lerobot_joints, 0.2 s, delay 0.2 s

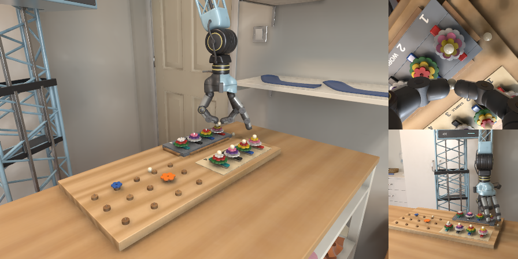R joints -20 73 -12 91 37 20 -32, 714 124 92, 1 0 -100, 97 24 1, 5, tips 0 -17 158, 30 101 174, 0 11 160, -30 100 174. Torso joints 882. Camera 895 -757 373, -28 90 -32, 95 30 -1
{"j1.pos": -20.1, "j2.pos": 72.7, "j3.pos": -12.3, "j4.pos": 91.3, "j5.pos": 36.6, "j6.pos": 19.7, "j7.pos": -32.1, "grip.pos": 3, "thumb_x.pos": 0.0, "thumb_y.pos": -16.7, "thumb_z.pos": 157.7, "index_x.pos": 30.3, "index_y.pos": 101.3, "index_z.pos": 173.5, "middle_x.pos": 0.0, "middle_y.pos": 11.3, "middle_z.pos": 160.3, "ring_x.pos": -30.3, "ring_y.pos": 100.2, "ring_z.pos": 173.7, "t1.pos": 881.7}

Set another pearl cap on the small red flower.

{"j1.pos": -20.5, "j2.pos": 71.5, "j3.pos": -12.7, "j4.pos": 96.2, "j5.pos": 43.5, "j6.pos": 17.5, "j7.pos": -22.1, "grip.pos": 0, "thumb_x.pos": 0.0, "thumb_y.pos": -14.2, "thumb_z.pos": 156.3, "index_x.pos": 30.3, "index_y.pos": 101.9, "index_z.pos": 173.1, "middle_x.pos": 0.0, "middle_y.pos": 7.9, "middle_z.pos": 157.9, "ring_x.pos": -30.3, "ring_y.pos": 100.4, "ring_z.pos": 173.7, "t1.pos": 881.7}
